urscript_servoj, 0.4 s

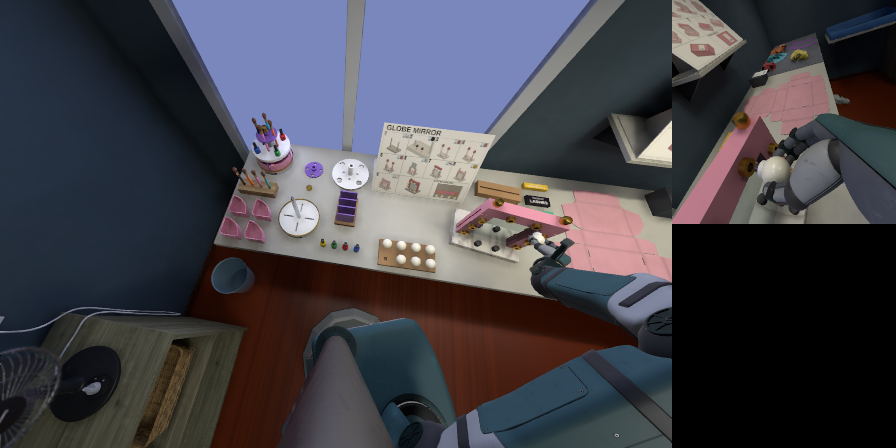R joints -28 47 107 -27 82, 621 343 236, 23 80 -55, 86 -44 -27, 28, tips 15 24 124, 25 67 125, 7 67 125. Torso joints 766. Base. Head 80 67. Camera -50 230 913, 7 38 -92, 99 -17 0
servoj([-0.4948, 0.8255, 1.8600, -0.4695, 1.4290])
rq_move(180)
set_thumb([0.015, 0.024, 0.124])
set_index([0.025, 0.067, 0.125])
set_middle([0.007, 0.067, 0.125])
set_torso([0.766])
set_base([0.000, 0.000, 0.0000])
set_head([1.3982, 1.1694])

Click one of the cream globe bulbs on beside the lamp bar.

servoj([-0.5045, 0.8474, 1.8083, -0.4453, 1.3694])
rq_move(219)
set_thumb([0.016, 0.039, 0.120])
set_index([0.023, 0.059, 0.123])
set_middle([0.007, 0.060, 0.123])
set_base([0.000, 0.000, -0.0002])
set_head([1.3968, 1.1693])
